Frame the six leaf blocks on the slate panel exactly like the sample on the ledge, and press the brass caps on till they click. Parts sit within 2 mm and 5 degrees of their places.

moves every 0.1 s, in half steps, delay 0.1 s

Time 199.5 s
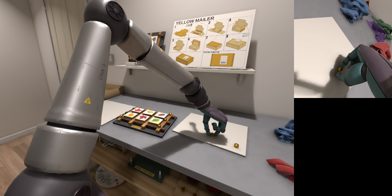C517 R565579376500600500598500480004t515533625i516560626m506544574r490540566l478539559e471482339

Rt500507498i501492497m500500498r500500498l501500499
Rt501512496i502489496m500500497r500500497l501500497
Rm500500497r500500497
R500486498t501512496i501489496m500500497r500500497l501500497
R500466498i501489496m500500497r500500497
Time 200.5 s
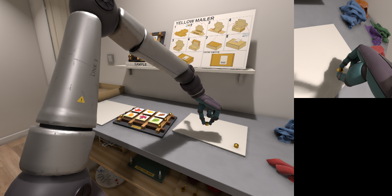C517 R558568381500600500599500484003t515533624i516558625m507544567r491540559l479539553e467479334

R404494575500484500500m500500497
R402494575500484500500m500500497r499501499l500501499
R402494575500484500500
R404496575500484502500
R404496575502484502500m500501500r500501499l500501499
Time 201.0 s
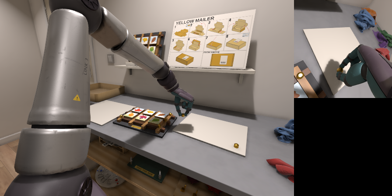C517 R536566399501600500600499496003t516533624i516558625m507544563r490542557l478541551e458477334

R404496575502484500500
R402494575500484500500
R402496575500484500500
R404496575500484500500
R404494575502484500500
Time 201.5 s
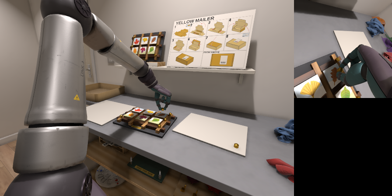C517 R514566416501600500600499509003t516533624i516558625m507545563r490542556l478542551e451479337

R404494575502484500500
R402494575502484500500
R402496575500484502500
R404496575500484502500
R406498574500484500500
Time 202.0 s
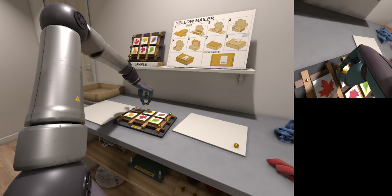C517 R491565434500600500598500521003t516533624i516558625m507545563r490542556l478542551e445484342

R421510561500488500500
R449530536502492500500
R476536515
hold
hold
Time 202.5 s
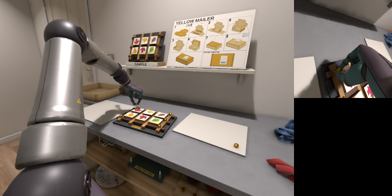C517 R478570444500600500596500528003t516533624i516558625m507545563r490542556l478542551e441490349

hold
R500498498500500500500
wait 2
R503506497
R503514497
R503518497
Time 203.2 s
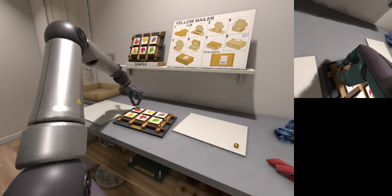C517 R478571444500600500596500528003t516533624i516558625m507545563r490542556l478542551e440491350

R501516496
hold
hold
Rt500512497r500501500
hold
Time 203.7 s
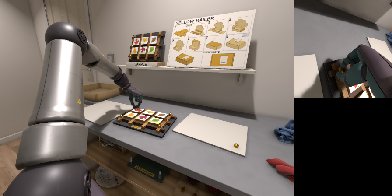C517 R478573444500600500596500528003t516533624i516558625m507545563r490542556l478542551e440491351

hold
Rt501509497i501492497
R500498498t500503499i500497499
Rt500499500i500501500
Rt500497500i499503500
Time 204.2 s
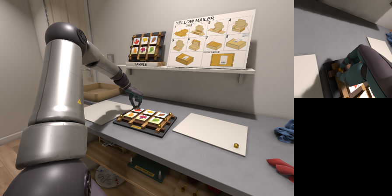C517 R478574444500600500596500528004t515533624i516559625m507545563r490543556l478542550e440491351

Rt500495500i499505500
hold
Rt501498500i500503500m500500502r500499502l500499501
Rm500498507r500498506l501498505
R501494496i500501500m500499504r500499504l500498504
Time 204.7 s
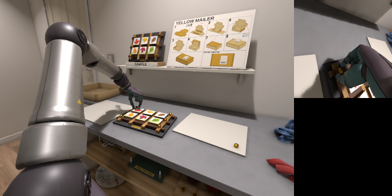C517 R478574444500600500596500528012t515528624i515564625m507545564r490542557l478541551e440492351

R503476495m499499506r500497504l501499505
R511456486500502500500m499500505r500498504l501499504
R541454464500508500500m500500505l501499504
R571468438500514500500l500500502
R591486420500518500500m500500502r500501501l500500501
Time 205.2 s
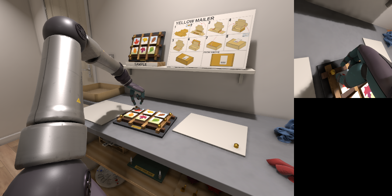C517 R483567441500600500597500525011t515528624i515565626m506544573r490539564l479539559e441489348

R599494413500518500500r500501501
R599498411500518500500r500501501
R599498411500518500500r500500501
R599500411500520500500
R599500411500520500500
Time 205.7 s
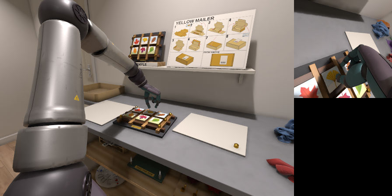C517 R505566422500600500599500512011t515528624i515565626m506543574r490540566l479539559e447481339

R599500411500518500500
R599498411500518500500
R599498411500518500500
R599500411498520500500
R599500413500520498500
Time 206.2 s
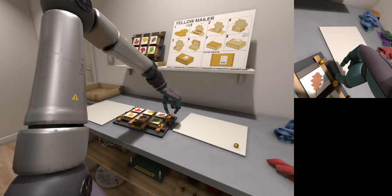C517 R528567402500600500600500497011t515528624i515565626m506543574r490540566l479539559e454478334

R599500413500518500500
R599500411500518500500
R599500411500518500500
R599500411500518498500
R599500411500518498500
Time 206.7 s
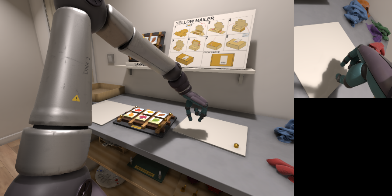C517 R550567383500600500598500482011t515528624i515565626m506543574r490540566l479539559e461477332

R599500411500520500500
R599500411500520500500
R599502413500520500500
R592508418498518500500
R567526439
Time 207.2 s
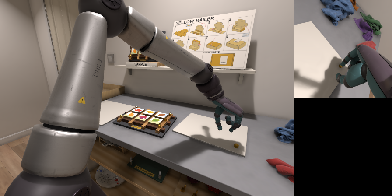C517 R573568363500600500594500467011t515528624i515565626m506543574r490540566l479539559e472479334

R536542465500506498500
R513534487
hold
hold
R498500498
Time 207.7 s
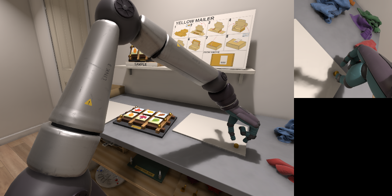C517 R580574357500600500593500463011t515528624i515565626m506543574r490540566l479539559e479482337

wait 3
R494510499t500498500i500502500
R490520498
R490528498i500502500
R494528499
R498520500
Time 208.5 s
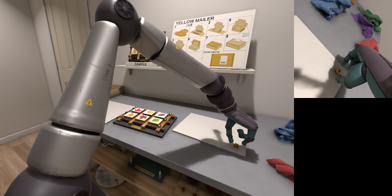C517 R579577357500600500593500464014t515526624i515567625m506544574r490540566l479539559e478483338

hold
hold
hold
Rt500505500i500495500
hold
Rt500505500i500494500
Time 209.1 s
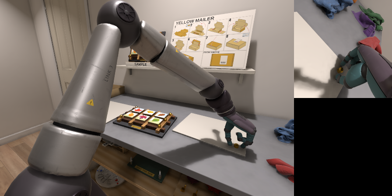C517 R579579357500600500593500463013t515527624i515567626m506544574r490540566l479539559e479484339

Rt499504500i500494500
Rt500504500i501494500
Rt500504500i501494500
Rt501503499i501496499
Rt501508498i501492497m500500498r500501498l500500499
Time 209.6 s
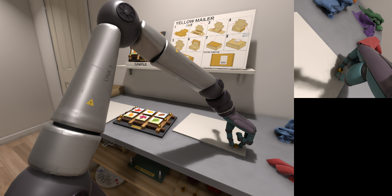C517 R579579357500600500593500463004t515532625i516559626m506543574r490540566l479539559e479484339

Rt501512496i501489495m500500497r500500497l501500497
Rm500500497r500500497
R498494498t501513496i502488496m500500497r500500497l501501497
R498474498m500500497r500500497
R494450501500498502500m500500497r500500497l500500498
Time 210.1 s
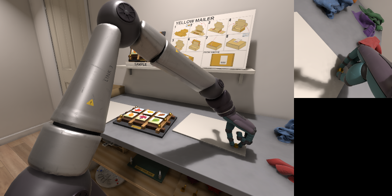C517 R579579357500600500593500463002t515534624i516558625m506544571r490540562l479539556e479484339

R472436516500490500500m500500497r500500497l500500498
R443436537500478500500
R414456555500468500500m500500497r499501498l500501498
R398476564500462500500
R391492568500460500500m500500497r500501498l500501498
